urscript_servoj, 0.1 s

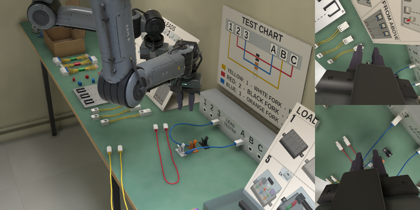R joints 0 0 -39 86 -13 -77 -6, 352 35 122, 9 13 -99, 84 -54 1, 26. L joints -18 16 -20 111 16 -87 65, 320 239 154, 8 14 -99, 83 -55 -1, 26. Torso joints 679. Base. Camera -166 -1064 829, 31 81 -50, 93 -36 0
servoj([0.0020, 0.0053, -0.6734, 1.5052, -0.2262, -1.3416, -0.0969]) # right
rq_move(185) # right
servoj([-0.3157, 0.2872, -0.3513, 1.9303, 0.2827, -1.5117, 1.1305]) # left
rq_move(185) # left
set_torso([0.679])
set_base([0.000, 0.000, 0.0000])

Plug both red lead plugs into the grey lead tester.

servoj([0.0249, -0.0026, -0.7622, 1.4286, -0.2502, -1.2867, -0.1343]) # right
servoj([-0.4159, 0.2884, -0.2488, 1.9947, 0.3344, -1.5148, 1.1456]) # left
